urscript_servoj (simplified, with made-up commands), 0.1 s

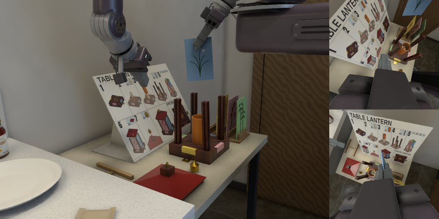R joints -13 20 20 120 -58 -21 30, 453 -30 353, 41 40 -82, 70 -72 -1, 6. L joints 31 51 10 115 -98 -46 7, 424 223 258, 34 -63 -70, -88 -47 1, 0. Torso joints 909. Base. Camera -243 681 387, 75 -60 -26, -63 -78 -3
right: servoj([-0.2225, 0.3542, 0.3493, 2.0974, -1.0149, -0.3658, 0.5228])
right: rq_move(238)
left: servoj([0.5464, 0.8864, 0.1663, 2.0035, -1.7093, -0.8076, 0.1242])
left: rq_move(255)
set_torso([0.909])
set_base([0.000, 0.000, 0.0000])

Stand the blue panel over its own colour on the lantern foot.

right: servoj([-0.3541, 0.1912, 0.5158, 2.0709, -0.5704, -0.2757, 0.3489])
right: rq_move(255)
left: servoj([0.5464, 0.8858, 0.1666, 2.0041, -1.7080, -0.8074, 0.1230])
set_base([0.000, 0.000, -0.0001])
